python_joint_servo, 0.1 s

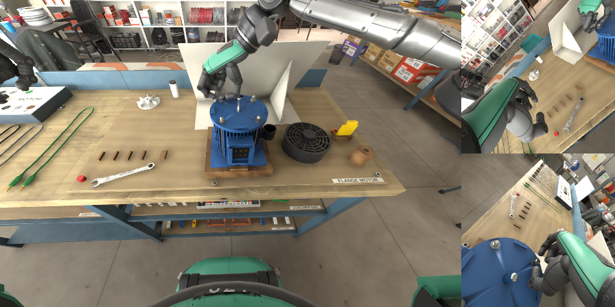R joints 107 31 -87 87 115 -65 -30, 516 10 180, 1 0 -100, 12 99 0, 13, tips 17 27 106, 18 66 108, 7 44 74, -10 40 66, -21 39 60. L joints 121 96 -73 129 98 -88 25, 375 326 276, 0 0 -100, -98 18 0, 11, tips 18 -28 107, 17 -66 107, 6 -43 74, -10 -40 66, -21 -39 60. Torso joints 227. Base. Head -2 43. Camera 144 -3 411, 63 -2 -78, -3 -100 0
right.servo_j([1.874, 0.549, -1.523, 1.519, 2.000, -1.133, -0.521])
right.gripper.move(0.013)
right.move_thumb(0.017, 0.027, 0.106)
right.move_index(0.018, 0.066, 0.108)
right.move_middle(0.007, 0.044, 0.074)
right.move_ring(-0.010, 0.040, 0.066)
right.move_little(-0.021, 0.039, 0.060)
left.servo_j([2.106, 1.676, -1.279, 2.248, 1.711, -1.531, 0.432])
left.gripper.move(0.011)
left.move_thumb(0.018, -0.028, 0.107)
left.move_index(0.017, -0.066, 0.107)
left.move_middle(0.006, -0.043, 0.074)
left.move_ring(-0.010, -0.040, 0.066)
left.move_little(-0.021, -0.039, 0.060)
torso.move(0.227)
base.move(0.000, 0.000, 0.000)
head.move(-0.034, 0.749)

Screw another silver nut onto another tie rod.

right.servo_j([1.800, 0.432, -1.430, 1.302, 2.129, -1.372, -0.952])
right.gripper.move(0.008)
right.move_thumb(0.017, 0.029, 0.105)
right.move_index(0.018, 0.064, 0.107)
right.move_middle(0.006, 0.044, 0.074)
right.move_ring(-0.010, 0.040, 0.067)
right.move_little(-0.021, 0.040, 0.060)
left.servo_j([2.107, 1.676, -1.279, 2.249, 1.712, -1.532, 0.433])
left.move_index(0.017, -0.065, 0.107)
left.move_middle(0.006, -0.044, 0.075)
left.move_ring(-0.010, -0.040, 0.065)
